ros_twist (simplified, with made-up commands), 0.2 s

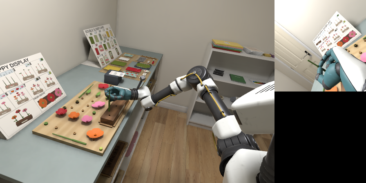R 595 -368 180, 21 98 3, 97 -22 10, 0, tips 18 38 106, 19 53 108, 6 45 63, -10 43 56, -21 39 53. Base. Camera 314 279 618, 19 -85 -49, -96 -27 11

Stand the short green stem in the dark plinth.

twist: {linear: {x: 0.005, y: -0.019, z: -0.036}, angular: {x: 0.31, y: 0.14, z: -0.13}}
gripper: {position: 0.000}
thumb: {thumb_x: 0.000, thumb_y: 0.000, thumb_z: 0.000}
index: {index_x: 0.000, index_y: 0.000, index_z: 0.000}
middle: {middle_x: 0.000, middle_y: 0.000, middle_z: 0.000}
ring: {ring_x: 0.000, ring_y: 0.000, ring_z: 0.000}
little: {little_x: 0.000, little_y: 0.000, little_z: 0.000}
cmd_vel: {linear: {x: 0.000, y: 0.000}, angular: {z: 0.00}}
